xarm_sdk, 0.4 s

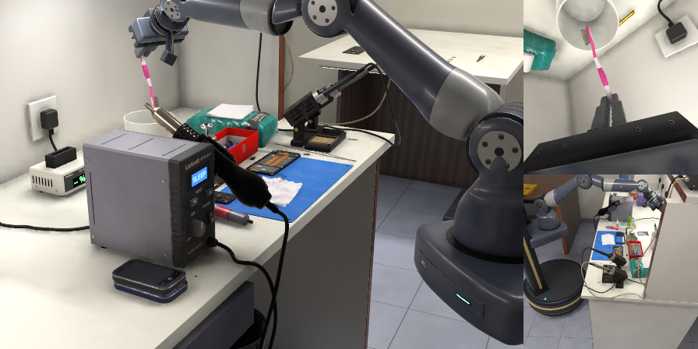R 521 -688 1008, 26 -77 -58, 95 32 0, 7. Camera 761 891 1314, -29 -89 -35, -95 31 0
arm.set_servo_cartesian([521.2, -687.8, 1007.7, 179.9, 54.7, 108.8])
arm.set_gripper_position(55)

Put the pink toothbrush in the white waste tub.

arm.set_servo_cartesian([521.8, -688.3, 985.9, 179.9, 54.6, 108.7])
arm.set_gripper_position(2)
